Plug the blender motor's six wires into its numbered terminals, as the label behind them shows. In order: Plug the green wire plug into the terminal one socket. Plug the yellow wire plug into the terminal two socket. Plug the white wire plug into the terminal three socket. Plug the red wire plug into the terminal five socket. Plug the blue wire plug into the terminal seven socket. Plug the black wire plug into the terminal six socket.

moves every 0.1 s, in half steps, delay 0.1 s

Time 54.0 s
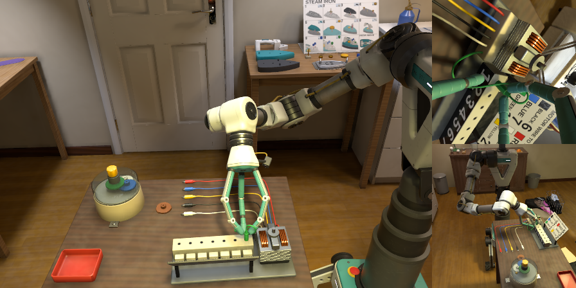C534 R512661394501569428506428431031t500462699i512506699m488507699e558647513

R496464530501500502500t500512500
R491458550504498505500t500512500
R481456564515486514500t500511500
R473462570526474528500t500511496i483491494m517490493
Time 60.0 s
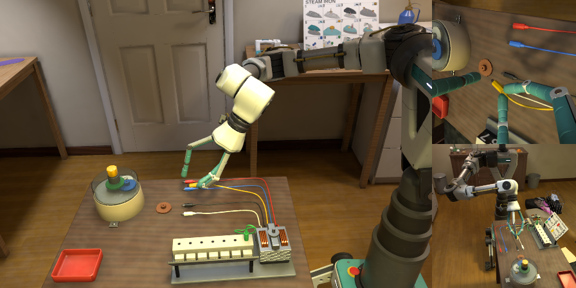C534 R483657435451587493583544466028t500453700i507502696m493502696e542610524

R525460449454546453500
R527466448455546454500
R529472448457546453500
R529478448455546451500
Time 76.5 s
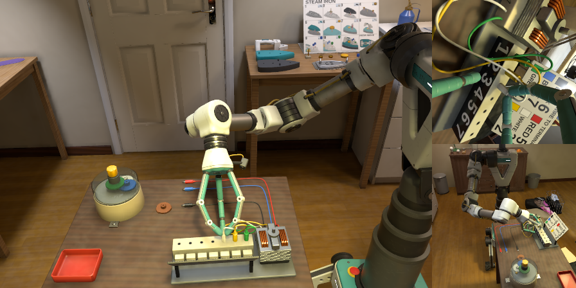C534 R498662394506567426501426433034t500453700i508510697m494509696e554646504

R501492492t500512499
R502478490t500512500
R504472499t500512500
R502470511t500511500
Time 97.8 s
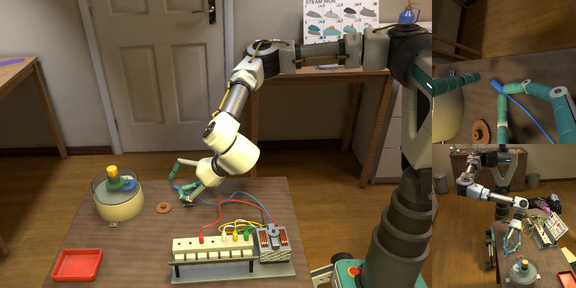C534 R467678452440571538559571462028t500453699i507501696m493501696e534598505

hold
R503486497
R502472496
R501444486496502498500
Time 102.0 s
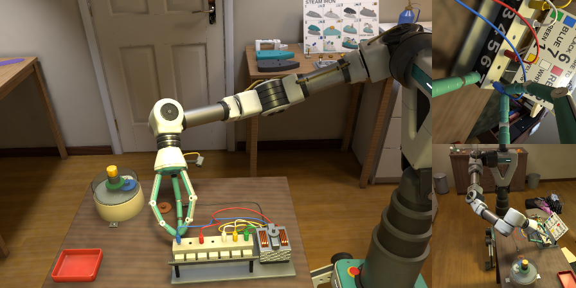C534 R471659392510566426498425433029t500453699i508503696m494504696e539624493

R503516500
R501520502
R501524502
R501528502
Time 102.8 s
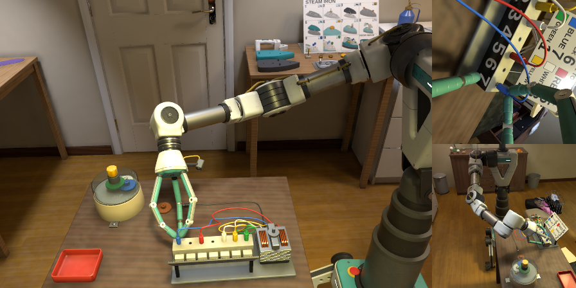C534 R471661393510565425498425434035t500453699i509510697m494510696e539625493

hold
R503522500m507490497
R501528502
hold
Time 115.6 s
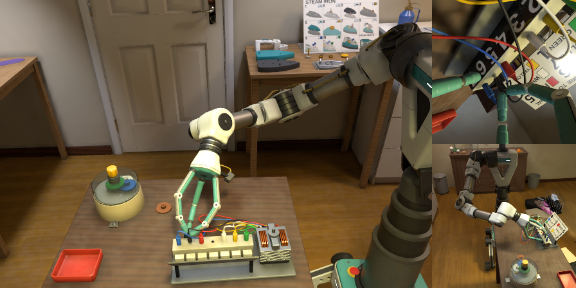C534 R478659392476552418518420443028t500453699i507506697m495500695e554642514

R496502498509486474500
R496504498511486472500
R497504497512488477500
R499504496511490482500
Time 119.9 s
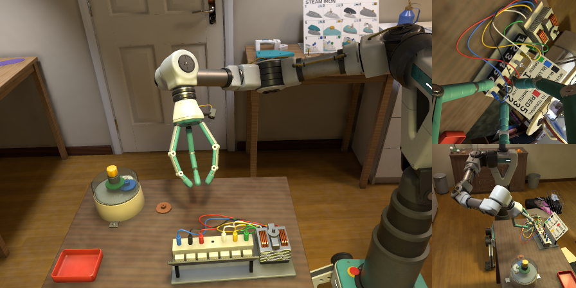C534 R484641417514577438515436424037t500476699i522512700m478512700e540615514

hold
hold
hold
hold
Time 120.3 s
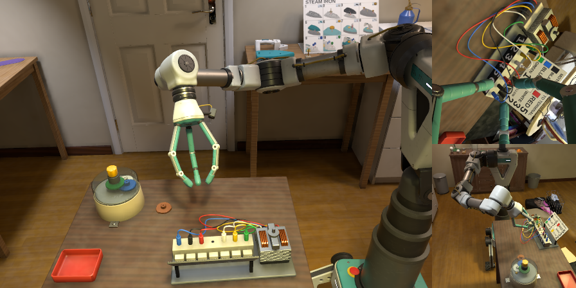C534 R484641417514577438515436424037t500476699i522512700m478512700e540615514

hold
hold
hold
hold
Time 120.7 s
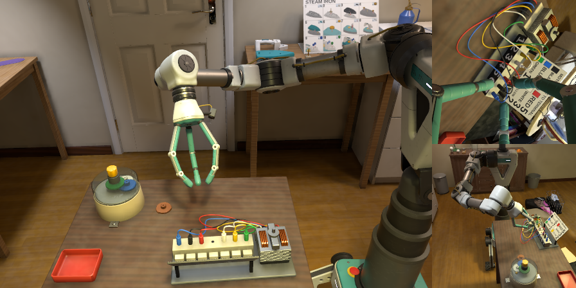C534 R484641417514577438515436424037t500476699i522512700m478512700e540615514

done
